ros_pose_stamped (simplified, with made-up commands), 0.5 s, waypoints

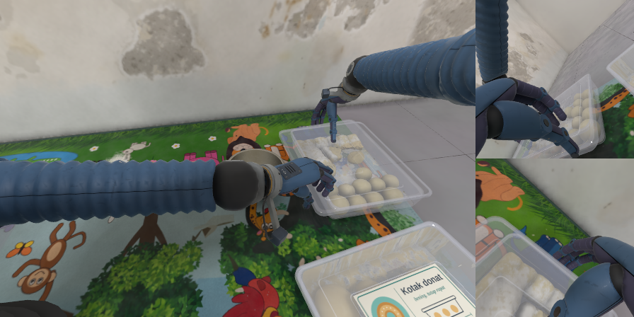R 804 -701 97, -17 10 -98, 99 3 -17, 116, tips 15 -27 139, 23 112 142, 6 113 142, -10 112 137. L 496 -539 144, 17 -46 -87, -30 82 -49, 33, tips 15 -17 144, 23 -66 142, 6 -65 142, -10 -66 137. Camera 186 -344 572, 74 -6 -67, -12 -99 -5
right_pose: {position: {x: 0.8044, y: -0.7011, z: 0.0969}, orientation: {x: -0.697, y: -0.710, z: 0.025, w: 0.097}}
right_gripper: {position: 0.1162}
right_thumb: {thumb_x: 0.0148, thumb_y: -0.0270, thumb_z: 0.1387}
right_index: {index_x: 0.0233, index_y: 0.1124, index_z: 0.1420}
right_middle: {middle_x: 0.0062, middle_y: 0.1126, middle_z: 0.1417}
right_ring: {ring_x: -0.0101, ring_y: 0.1122, ring_z: 0.1373}
left_pose: {position: {x: 0.4962, y: -0.5389, z: 0.1443}, orientation: {x: -0.169, y: 0.953, z: -0.249, w: 0.043}}
left_gripper: {position: 0.0333}
left_thumb: {thumb_x: 0.0148, thumb_y: -0.0175, thumb_z: 0.1444}
left_index: {index_x: 0.0230, index_y: -0.0660, index_z: 0.1423}
left_middle: {middle_x: 0.0056, middle_y: -0.0655, middle_z: 0.1421}
left_ring: {ring_x: -0.0101, ring_y: -0.0662, ring_z: 0.1374}

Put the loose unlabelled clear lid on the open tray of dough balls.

right_pose: {position: {x: 0.8043, y: -0.7298, z: 0.0975}, orientation: {x: -0.698, y: -0.709, z: 0.026, w: 0.098}}
right_thumb: {thumb_x: 0.0148, thumb_y: -0.0275, thumb_z: 0.1394}
right_index: {index_x: 0.0233, index_y: 0.1094, index_z: 0.1419}
right_middle: {middle_x: 0.0062, middle_y: 0.1096, middle_z: 0.1427}
right_ring: {ring_x: -0.0102, ring_y: 0.1113, ring_z: 0.1375}
left_pose: {position: {x: 0.4965, y: -0.5387, z: 0.1444}, orientation: {x: -0.169, y: 0.953, z: -0.249, w: 0.043}}
left_gripper: {position: 0.0335}
left_thumb: {thumb_x: 0.0149, thumb_y: -0.0171, thumb_z: 0.1443}
left_index: {index_x: 0.0230, index_y: -0.0655, index_z: 0.1423}
left_middle: {middle_x: 0.0056, middle_y: -0.0656, middle_z: 0.1421}
